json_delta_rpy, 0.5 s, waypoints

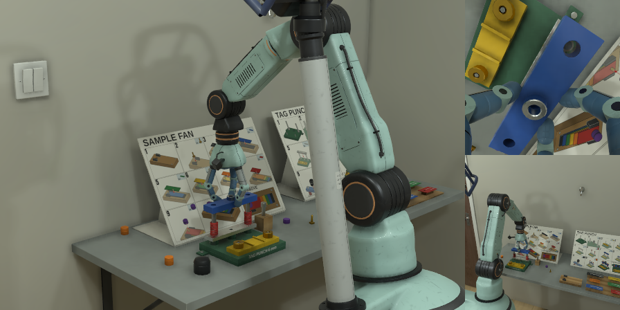R 395 10 124, -3 0 -100, 100 -3 -3, 38, tips 0 -32 147, 19 15 145, -19 15 145. Base. Camera -838 1209 685, 69 -68 -25, -70 -71 0

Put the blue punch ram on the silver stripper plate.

{"arm": {"position": {"x": -0.1, "y": 0.2, "z": -28.6}, "grip": 0.16, "thumb": {"thumb_x": 0.0, "thumb_y": 13.2, "thumb_z": -4.2}, "index": {"index_x": -5.5, "index_y": -7.3, "index_z": -2.9}, "middle": {"middle_x": 5.6, "middle_y": -7.4, "middle_z": -3.0}}}
